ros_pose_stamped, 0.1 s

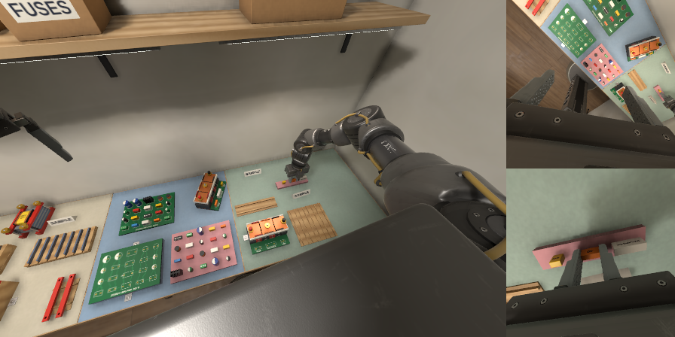R 532 -410 33, 0 0 -100, -9 -100 0, 28. L 421 290 558, 0 0 -100, 50 -87 0, 110. Base. Head -20 52. Camera 121 -26 795, 58 -21 -79, -34 -94 0
right_pose: {position: {x: 0.5321, y: -0.4098, z: 0.0327}, orientation: {x: 0.999, y: -0.044, z: 0.001, w: 0.001}}
right_gripper: {position: 0.0278}
left_pose: {position: {x: 0.4206, y: 0.2902, z: 0.5584}, orientation: {x: 0.966, y: 0.258, z: -0.001, w: 0.000}}
left_gripper: {position: 0.1100}
base: {forward: 0.0000, left: 0.0000, turn_left: 0.000}
head: {pan: -0.350, tilt: 0.908}

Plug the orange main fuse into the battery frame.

right_pose: {position: {x: 0.5298, y: -0.4079, z: 0.0476}, orientation: {x: 0.999, y: -0.044, z: 0.002, w: 0.001}}
right_gripper: {position: 0.0000}
left_pose: {position: {x: 0.4205, y: 0.2902, z: 0.5584}, orientation: {x: 0.966, y: 0.258, z: -0.001, w: 0.000}}
base: {forward: 0.0001, left: 0.0000, turn_left: 0.000}
